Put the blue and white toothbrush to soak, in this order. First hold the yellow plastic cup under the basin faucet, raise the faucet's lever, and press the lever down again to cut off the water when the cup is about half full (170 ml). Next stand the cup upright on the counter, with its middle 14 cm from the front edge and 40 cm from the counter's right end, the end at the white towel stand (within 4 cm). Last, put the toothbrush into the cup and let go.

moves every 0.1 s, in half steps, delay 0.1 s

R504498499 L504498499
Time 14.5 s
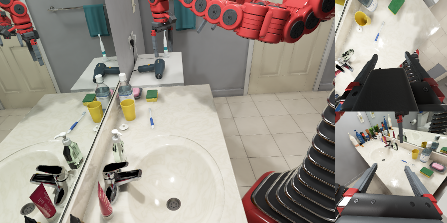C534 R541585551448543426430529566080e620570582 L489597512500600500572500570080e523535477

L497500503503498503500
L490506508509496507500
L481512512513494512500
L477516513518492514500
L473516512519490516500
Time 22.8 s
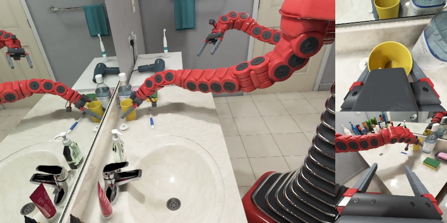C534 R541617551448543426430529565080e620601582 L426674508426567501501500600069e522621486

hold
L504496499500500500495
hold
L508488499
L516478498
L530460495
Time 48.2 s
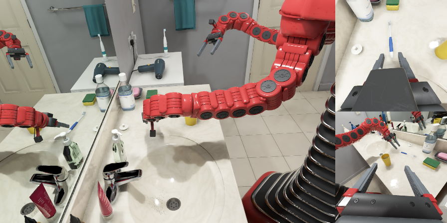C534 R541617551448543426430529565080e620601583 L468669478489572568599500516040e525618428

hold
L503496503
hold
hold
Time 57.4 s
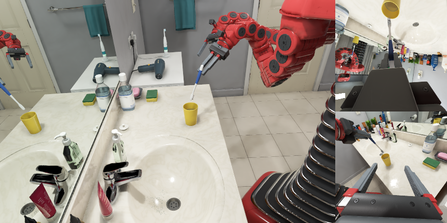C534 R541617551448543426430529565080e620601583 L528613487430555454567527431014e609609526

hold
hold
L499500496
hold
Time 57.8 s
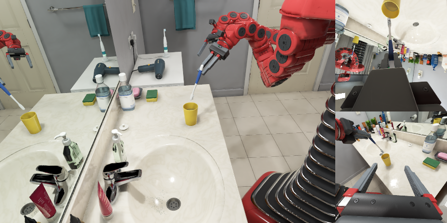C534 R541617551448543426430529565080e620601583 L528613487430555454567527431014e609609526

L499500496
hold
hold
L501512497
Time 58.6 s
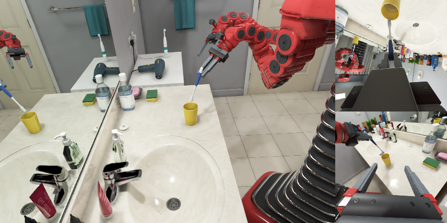C534 R541617551448543426430529565080e620601583 L527618486430555454567527431014e610616523

L497600499
L496598500
L496594500
L496580500
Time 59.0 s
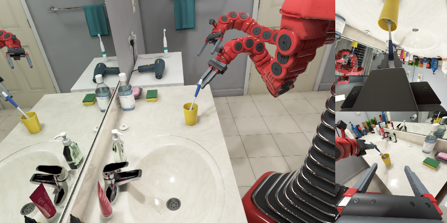C534 R541617551448543426430529565080e620601583 L526636486430555454567527431014e613628516

L497564499e509536473
L497544499e508522482
L499526498
L500512500
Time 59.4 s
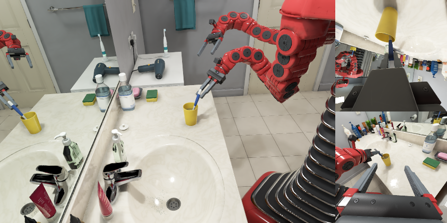C534 R541617551448543426430529565080e620601583 L526645486430555454567527431014e614633512

hold
hold
hold
hold
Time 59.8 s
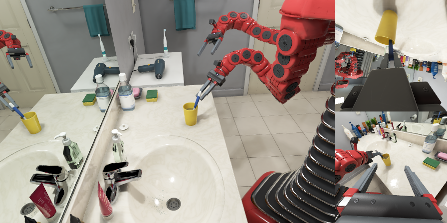C534 R541617551448543426430529565080e620601583 L526645487430555454567527431014e615634512

L499496498500500500540
L501496497500500500540
L501498497500500500540
L501498497500500500539
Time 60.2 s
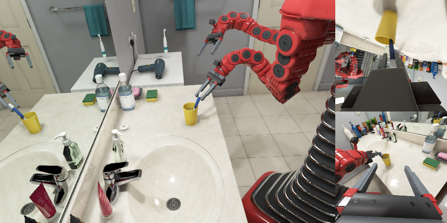C534 R541617551448543426430529565080e620601583 L525645487430555454567527431036e615634512

hold
hold
hold
hold
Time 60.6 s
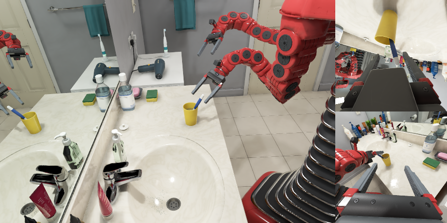C534 R541617551448543426430529565080e620601583 L525645487430555454567527431068e615634512

L504496500
L508490503
L519482510
L528472517
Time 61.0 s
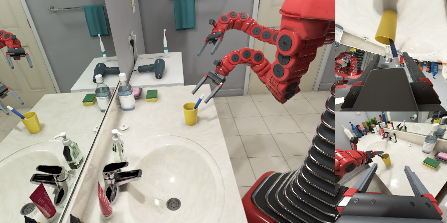C534 R541617551448543426430529565080e620601583 L526644487430555454567527431068e615633512

L539460524
L547446527e526470529
L552432530e538446537
L553416531e540430545
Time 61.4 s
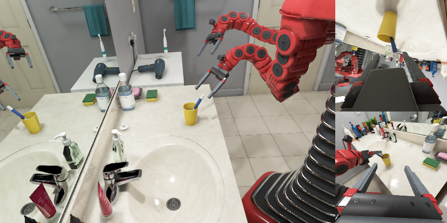C534 R541617551448543426430529565080e620601583 L532638491430555454567527430068e619629516

L548412531e530432546
L539424524e519446540
L526446514e509464529
L515472505e506484515
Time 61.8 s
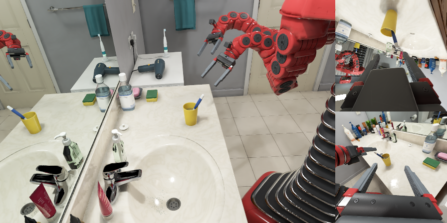C534 R541617551448543426430529565080e620601583 L540625496430555455567527430068e624619522

Le500492506
hold
hold
hold
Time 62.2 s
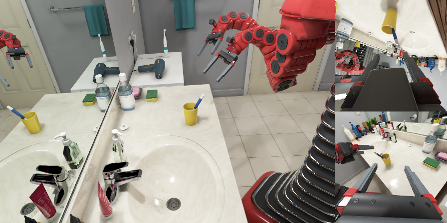C534 R541617551448543426430529565080e620601583 L540624497430555454567527431068e624618523

hold
L501498497
hold
hold
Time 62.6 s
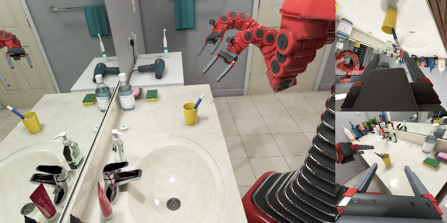C534 R541617551448543426430529565080e620601583 L540624497430555454567527431068e624618523

hold
hold
hold
hold
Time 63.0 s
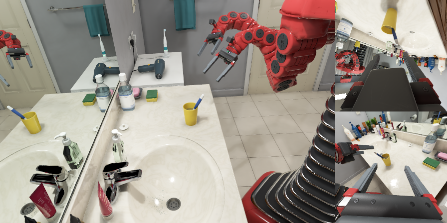C534 R541617551448543426430529565080e620601583 L540623497430555454567527431068e624618522

done
